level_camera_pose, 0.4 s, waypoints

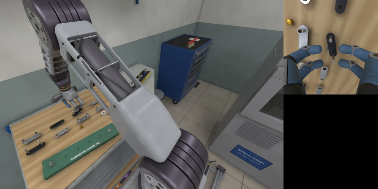R -422 535 507, -1 100 0, -89 -1 46, 34, tips 18 -25 131, 18 25 130, -18 25 131, -18 -25 131. Base. Camera 604, 0 65 76, 100 0 0
R394634377499600500411499546034t500500500i500500500m500500500r500500500 B500500500

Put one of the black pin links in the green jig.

R394634377499600500407499538035i500499500m500499500r500501500 B500501500
